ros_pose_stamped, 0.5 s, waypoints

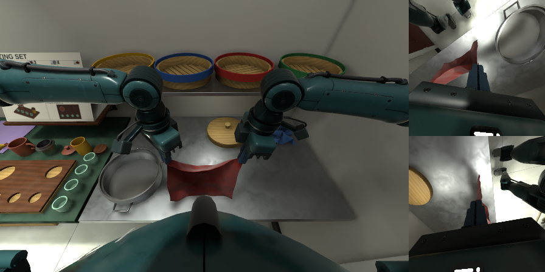R 358 -107 267, 0 14 -99, -100 0 0, 2. L 356 105 270, 0 0 -100, 70 71 0, 1. Base. Head 0 46. Camera 110 0 611, 70 0 -72, 0 -100 0
right_pose: {position: {x: 0.3580, y: -0.1066, z: 0.2668}, orientation: {x: -0.707, y: 0.704, z: 0.047, w: 0.050}}
right_gripper: {position: 0.0016}
left_pose: {position: {x: 0.3562, y: 0.1049, z: 0.2698}, orientation: {x: 0.380, y: 0.925, z: -0.002, w: 0.001}}
left_gripper: {position: 0.0015}
base: {forward: 0.0000, left: 0.0000, turn_left: 0.000}
head: {pan: -0.001, tilt: 0.800}

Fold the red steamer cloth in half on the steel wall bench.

right_pose: {position: {x: 0.3596, y: -0.1091, z: 0.2588}, orientation: {x: -0.707, y: 0.704, z: 0.047, w: 0.050}}
right_gripper: {position: 0.0000}
left_pose: {position: {x: 0.3577, y: 0.1059, z: 0.2618}, orientation: {x: 0.383, y: 0.924, z: -0.002, w: 0.001}}
left_gripper: {position: 0.0014}
base: {forward: -0.0002, left: 0.0001, turn_left: 0.000}
head: {pan: 0.002, tilt: 0.798}
